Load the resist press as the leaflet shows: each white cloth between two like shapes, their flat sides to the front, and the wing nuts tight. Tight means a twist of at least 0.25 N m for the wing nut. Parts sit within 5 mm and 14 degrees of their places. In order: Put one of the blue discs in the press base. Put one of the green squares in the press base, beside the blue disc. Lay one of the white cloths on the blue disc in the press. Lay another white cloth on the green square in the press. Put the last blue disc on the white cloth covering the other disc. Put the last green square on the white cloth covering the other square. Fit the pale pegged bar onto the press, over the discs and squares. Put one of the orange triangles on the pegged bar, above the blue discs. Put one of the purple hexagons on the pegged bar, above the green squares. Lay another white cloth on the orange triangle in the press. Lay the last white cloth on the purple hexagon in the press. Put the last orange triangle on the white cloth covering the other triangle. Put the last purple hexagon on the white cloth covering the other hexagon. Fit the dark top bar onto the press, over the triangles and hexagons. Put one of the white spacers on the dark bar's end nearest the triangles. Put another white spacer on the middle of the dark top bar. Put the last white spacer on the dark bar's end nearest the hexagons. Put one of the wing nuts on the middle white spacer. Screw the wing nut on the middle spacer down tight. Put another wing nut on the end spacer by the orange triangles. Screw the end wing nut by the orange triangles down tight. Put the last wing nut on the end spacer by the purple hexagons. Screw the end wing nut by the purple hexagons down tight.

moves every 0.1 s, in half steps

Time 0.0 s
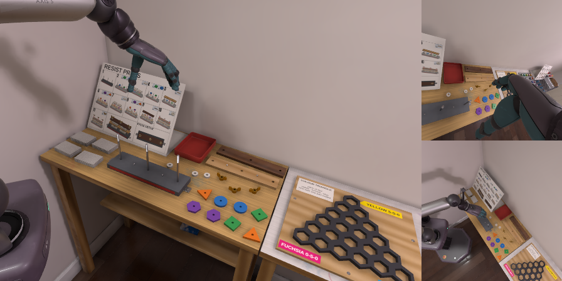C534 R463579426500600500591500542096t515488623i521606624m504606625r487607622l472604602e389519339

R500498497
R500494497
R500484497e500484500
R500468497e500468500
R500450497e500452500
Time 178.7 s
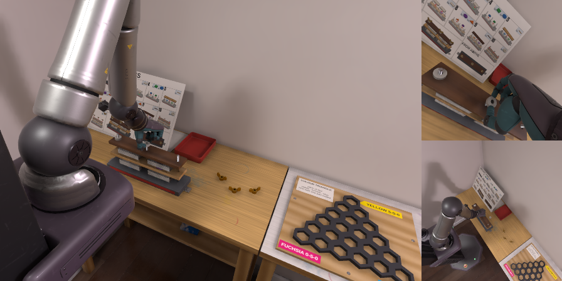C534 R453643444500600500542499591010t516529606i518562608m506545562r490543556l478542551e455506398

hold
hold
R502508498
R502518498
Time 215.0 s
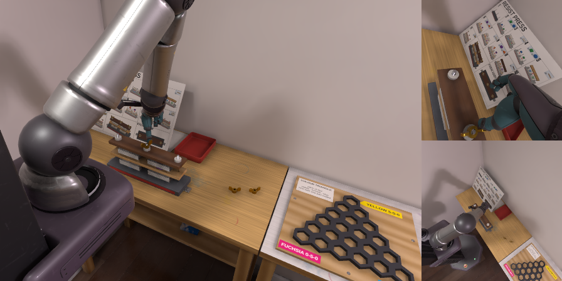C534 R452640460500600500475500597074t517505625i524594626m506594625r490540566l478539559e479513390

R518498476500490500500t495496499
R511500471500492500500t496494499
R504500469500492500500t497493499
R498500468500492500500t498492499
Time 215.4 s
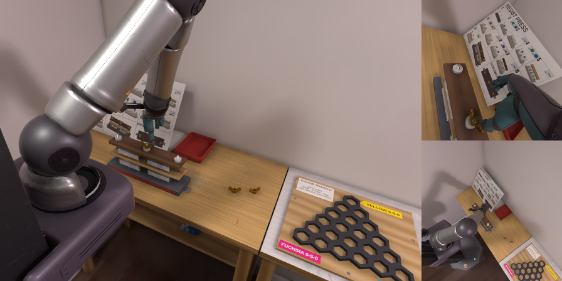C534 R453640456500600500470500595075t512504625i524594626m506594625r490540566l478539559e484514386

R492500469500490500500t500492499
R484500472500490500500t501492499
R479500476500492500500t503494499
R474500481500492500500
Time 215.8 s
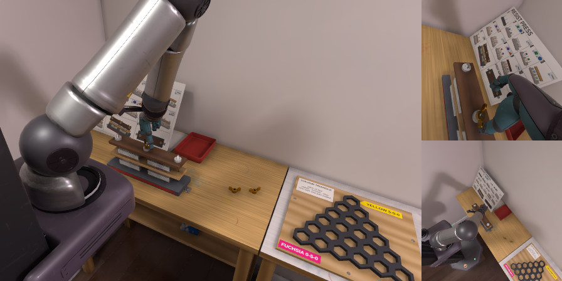C534 R452640452500600500465500594081t510498624i524594626m506594625r490540566l478539559e485515384

R471498487500492500500t505497499
R468498494500492500500t505498500
R469498500500492500500t506499500
R471500506500492500500t506501500
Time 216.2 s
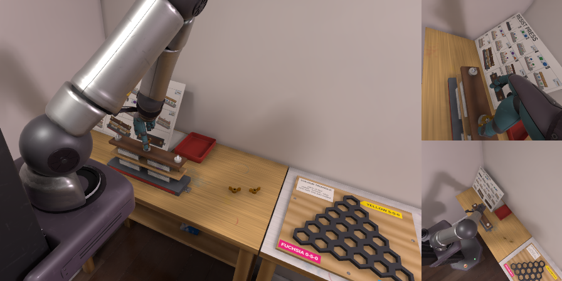C534 R447640451500600500460500592085t513494623i524594626m506594625r490540566l478539559e484514385

R474500511500492500500t506503501
R480500512t505504501
R488496511
R496482501t503506501
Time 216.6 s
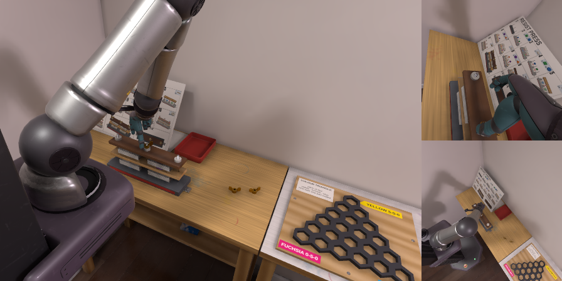C534 R444640453500600500457500590084t517495624i524594626m506594625r490540566l478539559e483515387

R500462492t502506501
R514458479500488500500t500507501
R528470466500472500500
R537486460500458500500t498503500
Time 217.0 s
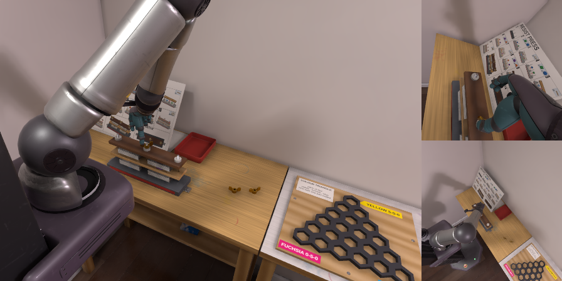C534 R446635450501600500450501587078t518502625i524594626m506594625r490540566l478539559e486513380

R539494460500450502500t497499500
R536494465500448502500t498498500e597578422
R534494465500448502500e582578431
R530496468500448500500t499499500e566572442
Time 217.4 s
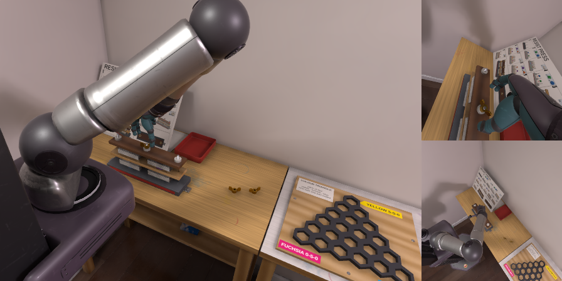C534 R452634444500600500428500569079t516500625i524594626m506594625r490540566l478539559e502525367

R530498468500448500500e556570452
R530498468500448500500e545566461
R532498465500448500500e538560466
R534496463500450500500
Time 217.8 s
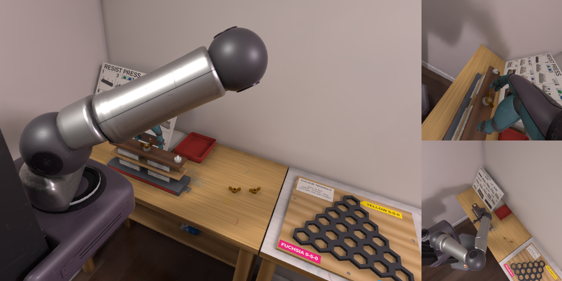C534 R456634439500600500411500546080t515499625i524594626m506594625r490540566l478539559e510535360

R537496458500450500500
R530496466500462500500
R520498478
hold
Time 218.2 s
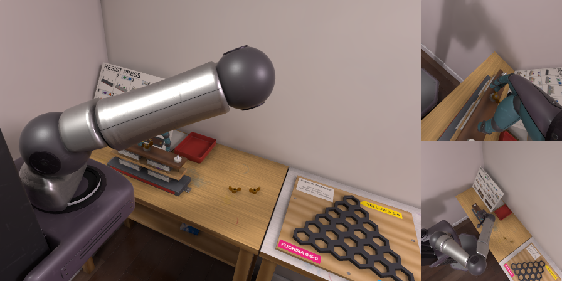C534 R461633434500600501404500528080t515499625i524594626m506594625r490540566l478539559e513541356

hold
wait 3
R498500498
R496500499
hold
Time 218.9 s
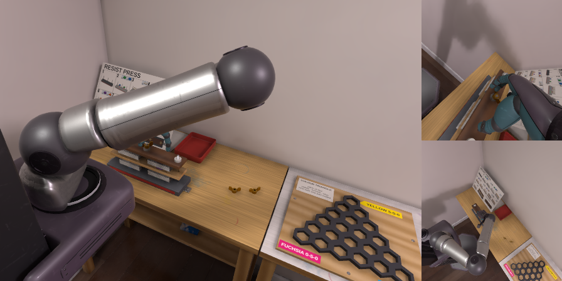C534 R461634434500600500404500527080t515499625i524594626m506594625r490540566l478539559e514541356

hold
hold
R502502508500484500500
R507510513500468500500
R507526517500464500500
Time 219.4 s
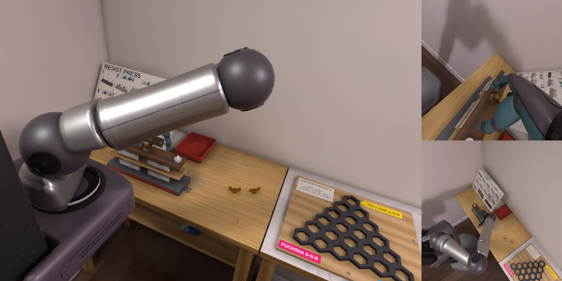C534 R461634435500600501402500521080t515499625i524594626m506594625r490540566l478539559e514543358

R505538513500470500500
R495534515
R487522517500496500500
R482508512500520500500
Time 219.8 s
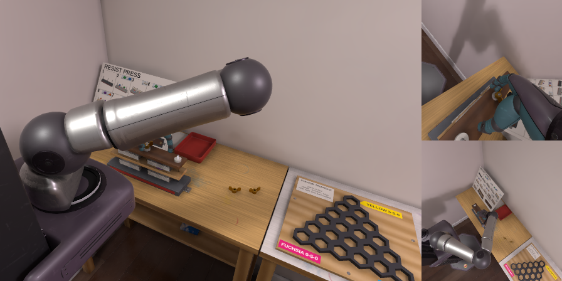C534 R462639438500600500400500508080t515499625i524594626m507594625r490540566l478539559e515549364

R482502501500544500500
R480500490500570498500
R479498484500590500500m499501500
R474498483500600500500
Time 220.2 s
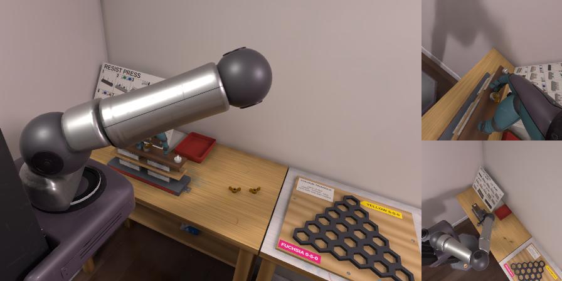C534 R459640437500600500408500538079t515499625i524594626m507593625r490540566l478539559e513542361

R471500485500604500500m498501500
R469500488500606500500m498502500
R468500492502606500500
R469498498502608500500
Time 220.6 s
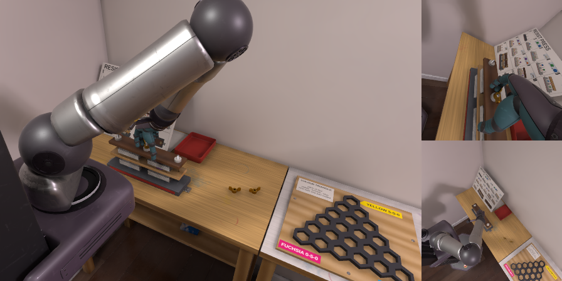C534 R453640435500600499443501582080t515499625i524594626m506594625r490540566l478539559e500522365

R472496503504602499500
R485494505504576497500
hold
Rm498501500
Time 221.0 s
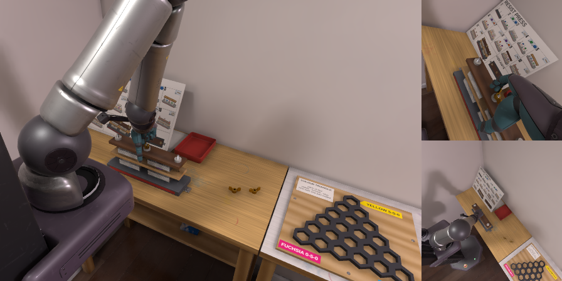C534 R449640435499600499482500598080t515499625i524594626m507594625r490540566l478539559e479508380

hold
hold
Rm496500500
R504496501502504500500
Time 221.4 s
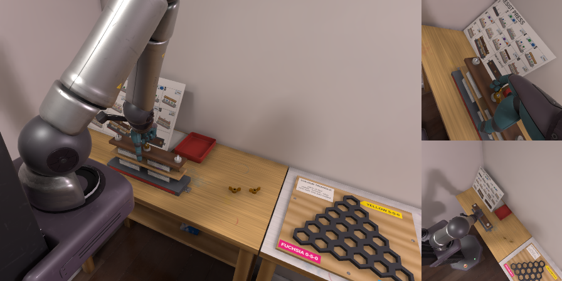C534 R449640435500600499486501599080t515499625i524594626m508595625r490540566l478539559e477507381

R501498504502520500500
R495498505502542500500m495500500
R489498508502560500500
R488496511502566500500m495499499e417486553
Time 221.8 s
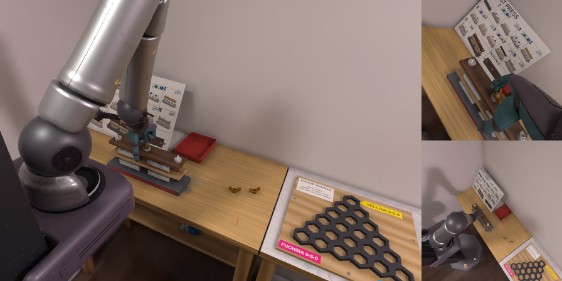C534 R448640436500600500502500600080t515499625i524594626m507595626r490540566l478539559e471506386

R493496507502552498500
hold
hold
Rm495500500
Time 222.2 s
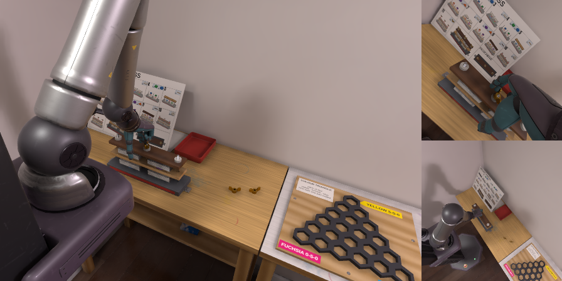C534 R446640437500600500523500597080t515499625i524594626m507594625r490540566l478539559e463505390

R506498497500504500500m495500500
hold
hold
hold
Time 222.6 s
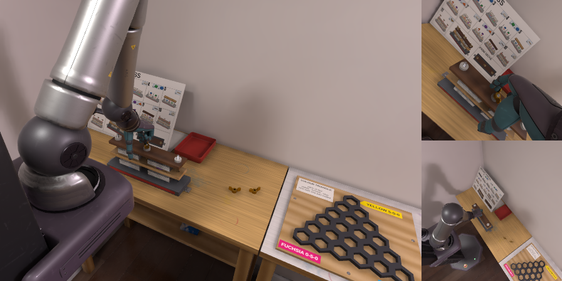C534 R446640437500600499524501597080t515499625i524594626m507595625r490540566l478539559e462504390

R503498504502524500500
R498498509502546500500m494499500
R494498513502564500500
R494498513502568500500
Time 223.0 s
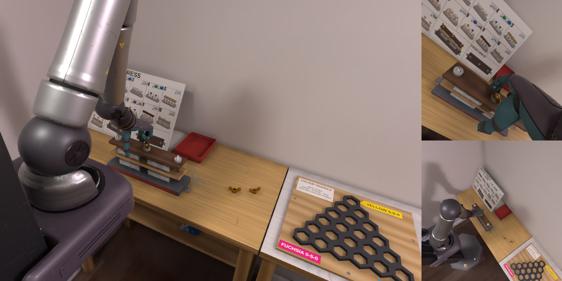C534 R445640439500600500544500590079t515499625i524594626m506593625r490540566l478539559e457504394

R497498507500552500500
hold
hold
hold
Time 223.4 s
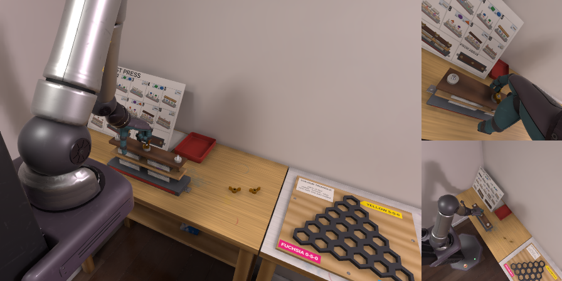C534 R444640441500600500558500582080t515499625i524594626m507594626r490540566l478539559e451505397

Rm494501499
hold
R501498494t500511500i500489500m499488500
R491498494
R482494493t500510500i500489500m499488500
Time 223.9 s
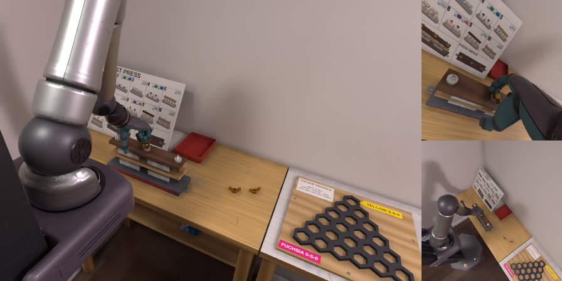C534 R444639441500600500559500581064t515508625i524585626m508588626r490540566l478539559e451504396

R480486494t500510500i500489500m499492500
R483474495t500510500i500488500m499502500
R491458498t500509500i500488500
R513448495500498500500t500510500i500494500
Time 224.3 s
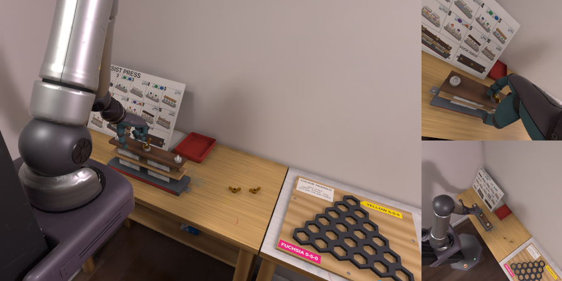C534 R442635440500600500560500580043t515520625i524570626m506587626r490540566l478539559e448502393

R545446491500494500500t500501499i500498499m500495499
R581462488500490500500t501510497i499494498m500487498r500500498l501500498
R609490485500486500500t500503500i500499500m500491500r499500500l501500500e550490452
R625514482500482500500t500501501m500489501r500500501e583510474
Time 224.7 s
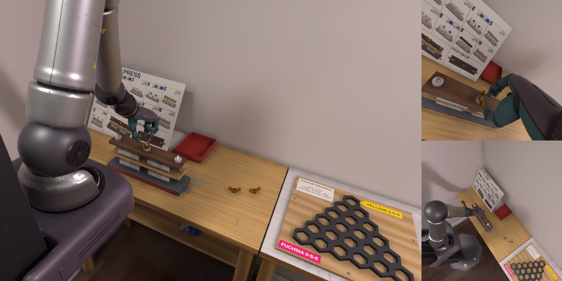C534 R454630439500600500555500583030t515527624i524567625m506577625r490540566l479539559e449497382

R635530480500478500500t500501500i500500501m500499500r500500501l500500501
R636536478500476500500t501516496i499492498m500493498r500500498l500501498
R636536478502474500500t500501500i500499500m500499500r500500499l500500501
R634536478502472500500t500506498i500497499m500494499r500500499l500500499
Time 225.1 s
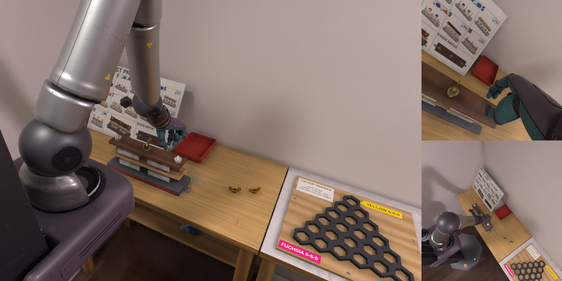C534 R472635436500600500545500589017t516535622i523562624m506571624r490540565l479539558e467501379

R637536480502470500500t499491502i501505501m500497501r500500501l500500501
R637536480500470500500
R636538478500470500500i500504501
R637538480502472500500
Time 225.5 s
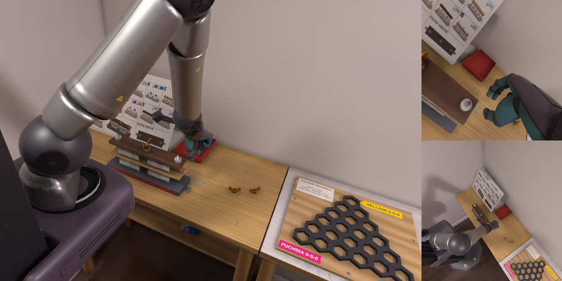C534 R494641434500600500530500595025t515527624i524567625m506568625r490540566l478539559e488510367

R637536480502472500500
R636536478502474500500
R636538478502476500500
R628548479502480500500
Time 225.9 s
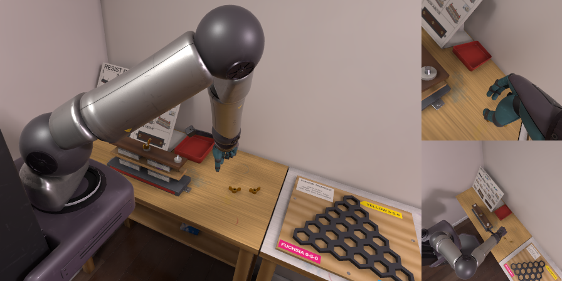C534 R515647431500600500516500599027t515526624i524568626m506568625r490540566l478539559e505526349

R615566482502484500500
R585578488
R553582492500494498500
R524566495
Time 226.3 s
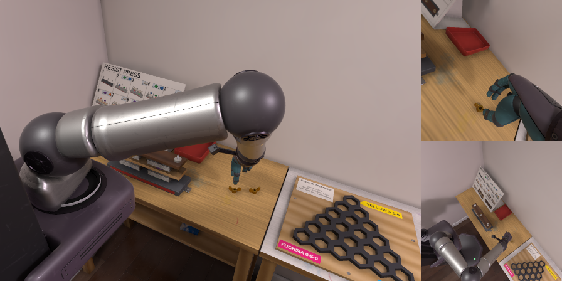C534 R532660429499600500508500600027t515526624i524568626m506568625r490540566l478539559e515545340

R507540497
hold
hold
hold
hold
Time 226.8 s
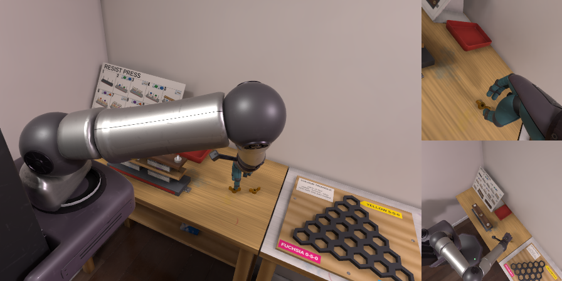C534 R532663428500600500508500600027t515526624i524568626m506568625r490540566l478539559e516550340

hold
R498498500
R498496500
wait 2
R496522499
R496542499
